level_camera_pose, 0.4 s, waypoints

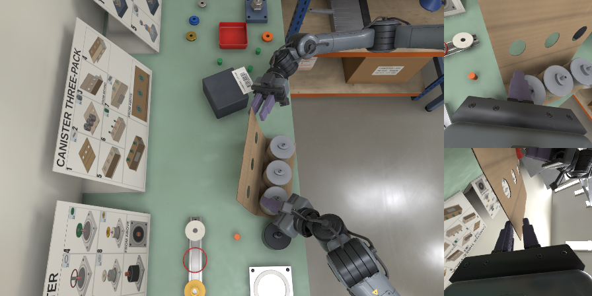R 118 790 370, -44 -16 -88, 84 -43 -34, 22. L 145 870 137, -57 69 44, 61 0 79, 0. Base. Camera 954, 2 95 32, 100 -3 0
R529698342456484412584457466022 L536717284443569544561500579000 B500500500

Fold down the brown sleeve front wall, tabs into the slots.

R536696342470475408595480475017 L537719284444570544561500579000
